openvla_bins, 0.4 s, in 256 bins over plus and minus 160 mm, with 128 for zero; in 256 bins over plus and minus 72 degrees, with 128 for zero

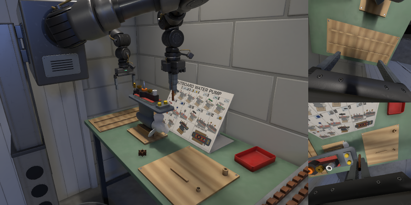R 84 -68 927, 4 94 34, 57 26 -78, 9. L -185 -107 1354, 4 94 33, -82 22 -53, 110. Base. Camera 560, -3 -94 -34

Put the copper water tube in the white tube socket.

83 88 165 128 128 128 0 128 128 128 128 128 128 255 128 128 128
